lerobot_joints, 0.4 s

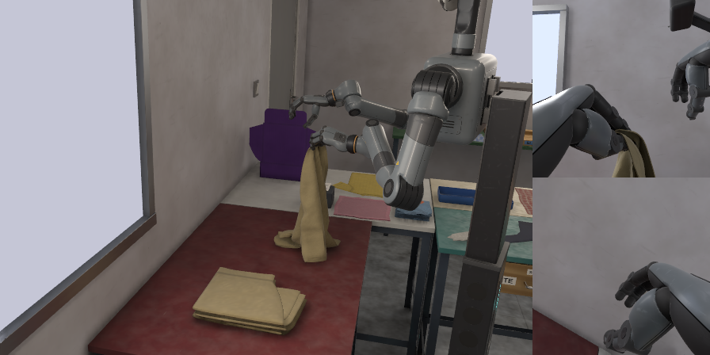R joints 23 36 -37 116 2 -56 47, 627 -90 471, 46 13 -88, 85 21 48, 45, tips 17 16 123, 26 78 124, 6 78 125, -15 77 121. L joints 1 24 -47 128 120 64 -76, 505 11 426, 81 -30 -50, -58 -54 -61, 0, tips 14 -40 124, 24 -52 125, 6 -52 125, -13 -47 121. Torso joints 945. Base. Camera -267 1720 911, 47 -82 -32, -86 -50 3
{"right_j1.pos": 22.8, "right_j2.pos": 36.3, "right_j3.pos": -36.5, "right_j4.pos": 115.8, "right_j5.pos": 1.6, "right_j6.pos": -55.6, "right_j7.pos": 47.1, "right_grip.pos": 47, "right_thumb_x.pos": 16.9, "right_thumb_y.pos": 15.9, "right_thumb_z.pos": 123.5, "right_index_x.pos": 26.4, "right_index_y.pos": 77.8, "right_index_z.pos": 124.3, "right_middle_x.pos": 5.6, "right_middle_y.pos": 78.0, "right_middle_z.pos": 124.7, "right_ring_x.pos": -15.3, "right_ring_y.pos": 77.3, "right_ring_z.pos": 121.2, "left_j1.pos": 0.9, "left_j2.pos": 23.6, "left_j3.pos": -47.3, "left_j4.pos": 128.5, "left_j5.pos": 120.3, "left_j6.pos": 63.7, "left_j7.pos": -76.2, "left_grip.pos": 0, "left_thumb_x.pos": 14.3, "left_thumb_y.pos": -39.6, "left_thumb_z.pos": 124.1, "left_index_x.pos": 23.9, "left_index_y.pos": -51.8, "left_index_z.pos": 125.3, "left_middle_x.pos": 5.6, "left_middle_y.pos": -52.2, "left_middle_z.pos": 125.0, "left_ring_x.pos": -12.6, "left_ring_y.pos": -47.2, "left_ring_z.pos": 120.5, "t1.pos": 944.5, "forward.pos": 0.0, "left.pos": 0.0, "turn_left.pos": 0.0}

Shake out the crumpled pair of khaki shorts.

{"right_j1.pos": 18.6, "right_j2.pos": 38.2, "right_j3.pos": -34.9, "right_j4.pos": 115.3, "right_j5.pos": 2.1, "right_j6.pos": -47.3, "right_j7.pos": 46.6, "right_grip.pos": 53, "right_thumb_x.pos": 16.9, "right_thumb_y.pos": 11.4, "right_thumb_z.pos": 123.5, "right_index_x.pos": 26.9, "right_index_y.pos": 82.3, "right_index_z.pos": 124.3, "right_middle_x.pos": 5.6, "right_middle_y.pos": 82.5, "right_middle_z.pos": 124.7, "right_ring_x.pos": -15.8, "right_ring_y.pos": 82.8, "right_ring_z.pos": 121.2, "left_j1.pos": 1.1, "left_j2.pos": 23.9, "left_j3.pos": -46.5, "left_j4.pos": 129.3, "left_j5.pos": 119.2, "left_j6.pos": 63.6, "left_j7.pos": -75.6, "left_grip.pos": 0, "left_thumb_x.pos": 21.2, "left_thumb_y.pos": -73.5, "left_thumb_z.pos": 107.1, "left_index_x.pos": 21.9, "left_index_y.pos": -30.9, "left_index_z.pos": 115.4, "left_middle_x.pos": 5.6, "left_middle_y.pos": -41.4, "left_middle_z.pos": 119.0, "left_ring_x.pos": -13.1, "left_ring_y.pos": -47.0, "left_ring_z.pos": 120.4, "t1.pos": 944.6, "forward.pos": 0.0, "left.pos": 0.0, "turn_left.pos": 0.0}
